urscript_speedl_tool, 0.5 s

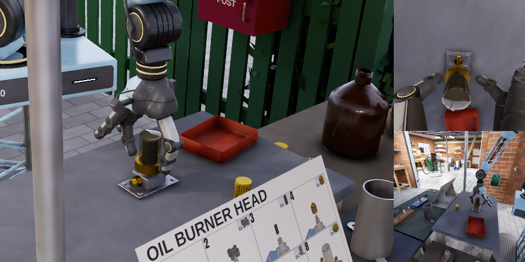R -57 618 1147, 0 100 0, -72 0 69, 75, tips 0 -50 176, 30 122 159, 0 48 178, -30 120 161. Camera 688, 3 44 90, 100 -7 0

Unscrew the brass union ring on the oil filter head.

speedl(in_tool([0.000, 0.000, 0.016, 0.01, 0.00, 0.36]), a=5)
rq_move(129)
set_thumb([0.000, 0.000, 0.000])
set_index([0.000, 0.000, 0.000])
set_middle([0.000, 0.000, 0.000])
set_ring([0.000, -0.005, 0.004])
